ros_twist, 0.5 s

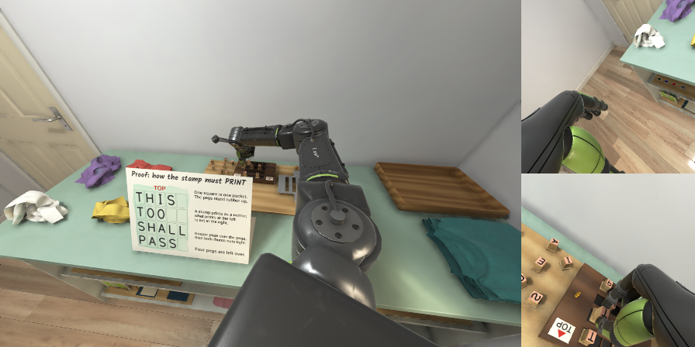R 484 -639 99, 0 1 -100, 34 -94 -1, 3, tips 15 34 124, 16 60 125, 7 44 64, -10 41 57, -21 40 52. L 525 267 374, 0 0 -100, -100 0 0, 96, tips 15 12 123, 21 -106 124, 4 -106 125, -13 -107 122, -28 -104 102. Base. Head -60 40. Camera 65 -75 619, 38 -66 -65, -87 -50 0

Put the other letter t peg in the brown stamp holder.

right_twist: {linear: {x: -0.008, y: -0.020, z: -0.044}, angular: {x: 0.00, y: 0.00, z: 0.03}}
right_gripper: {position: 0.000}
right_thumb: {thumb_x: 0.000, thumb_y: 0.000, thumb_z: 0.000}
right_index: {index_x: 0.000, index_y: 0.000, index_z: 0.000}
right_middle: {middle_x: 0.000, middle_y: 0.000, middle_z: 0.000}
right_ring: {ring_x: 0.000, ring_y: 0.003, ring_z: -0.001}
right_little: {little_x: -0.001, little_y: 0.003, little_z: -0.001}
left_twist: {linear: {x: 0.001, y: 0.000, z: 0.000}, angular: {x: 0.00, y: 0.00, z: 0.00}}
left_gripper: {position: 0.096}
left_thumb: {thumb_x: 0.000, thumb_y: 0.000, thumb_z: 0.000}
left_index: {index_x: 0.000, index_y: 0.000, index_z: 0.000}
left_middle: {middle_x: 0.000, middle_y: 0.000, middle_z: 0.000}
left_ring: {ring_x: 0.000, ring_y: 0.000, ring_z: 0.000}
left_little: {little_x: 0.000, little_y: 0.000, little_z: 0.000}
cmd_vel: {linear: {x: 0.000, y: 0.000}, angular: {z: 0.000}}
head: {pan: 0.00, tilt: 0.00}
